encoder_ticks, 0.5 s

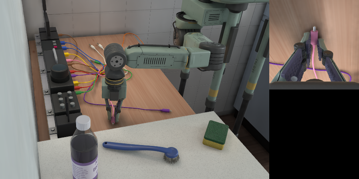R joints -80 103 87 86 -103 -94 -83, 683 327 25, 0 0 -100, 97 -25 0, 12. Torso joints 577. Base. Camera 931 1130 714, -31 -77 -56, -94 33 7
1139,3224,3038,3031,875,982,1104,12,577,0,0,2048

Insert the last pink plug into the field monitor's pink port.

1174,3282,2980,3048,816,926,1086,0,577,0,0,2048
